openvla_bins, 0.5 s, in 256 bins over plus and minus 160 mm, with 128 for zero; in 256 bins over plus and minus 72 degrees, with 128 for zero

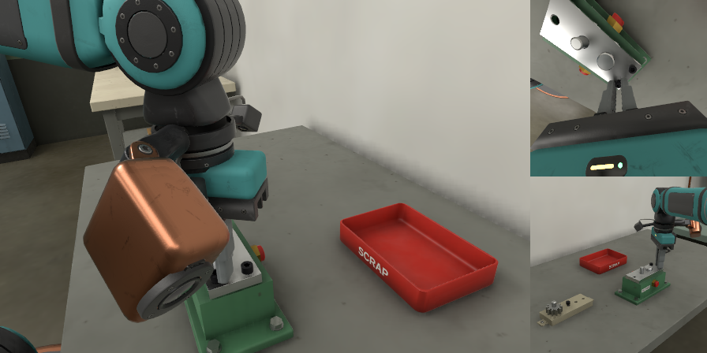R -51 92 364, 6 91 42, 97 5 -25, 11. Camera 323, -7 -91 -42

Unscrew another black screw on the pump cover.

128 128 128 122 35 85 0
